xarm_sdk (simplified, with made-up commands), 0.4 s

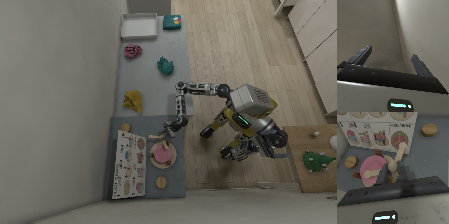R 556 -300 1023, 73 -21 -65, -28 -96 1, 25. L 222 179 1440, -19 31 93, 19 94 -28, 110. Base. Camera 691 -27 2233, -23 -30 -93, -75 66 -3
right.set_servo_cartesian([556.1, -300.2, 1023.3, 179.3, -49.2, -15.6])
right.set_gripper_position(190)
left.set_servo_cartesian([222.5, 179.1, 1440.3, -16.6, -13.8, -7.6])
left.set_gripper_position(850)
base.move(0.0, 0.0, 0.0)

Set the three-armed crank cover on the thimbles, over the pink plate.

right.set_servo_cartesian([577.0, -250.2, 1009.6, 179.8, -49.4, -6.0])
right.set_gripper_position(0)
left.set_servo_cartesian([222.4, 179.2, 1440.3, -16.6, -13.8, -7.6])
